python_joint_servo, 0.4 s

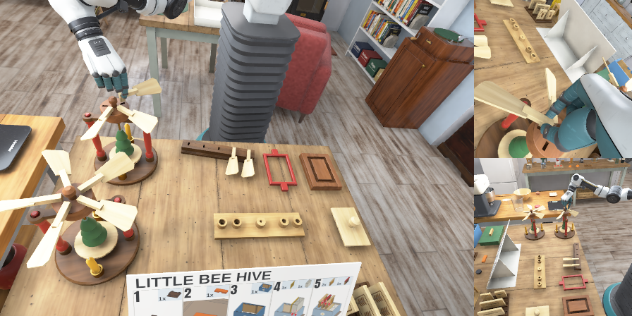R joints 60 47 45 59 -92 -52, 528 -575 276, 0 9 -100, 89 45 4, 1, tips 16 35 124, 17 56 126, 6 45 63, -10 43 56, -22 42 51. Torso joints 396. Base. Camera 1149 -486 714, -61 28 -74, 24 96 17
arm.servo_j([1.049, 0.826, 0.779, 1.034, -1.609, -0.910])
arm.gripper.move(0.001)
arm.move_thumb(0.016, 0.035, 0.124)
arm.move_index(0.017, 0.056, 0.126)
arm.move_middle(0.006, 0.045, 0.063)
arm.move_ring(-0.010, 0.043, 0.056)
arm.move_little(-0.022, 0.042, 0.051)
torso.move(0.396)
base.move(0.000, 0.000, 0.000)

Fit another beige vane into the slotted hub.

arm.servo_j([1.073, 0.822, 0.719, 1.034, -1.606, -0.966])
arm.gripper.move(0.000)
arm.move_thumb(0.018, 0.049, 0.119)
arm.move_index(0.019, 0.042, 0.120)
arm.move_ring(-0.011, 0.043, 0.056)
arm.move_little(-0.021, 0.041, 0.051)
